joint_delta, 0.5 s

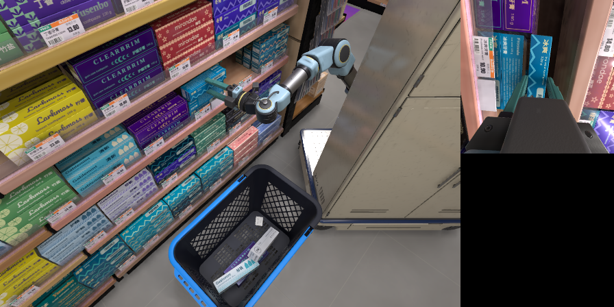R joints -1 36 44 78 -114 81 14, 879 7 740, 82 -58 -5, 4 -3 100, 40. Torso joints 79. Camera 792 799 1402, 1 -59 -81, -100 0 -1

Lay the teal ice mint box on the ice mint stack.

R499502498504497501507496
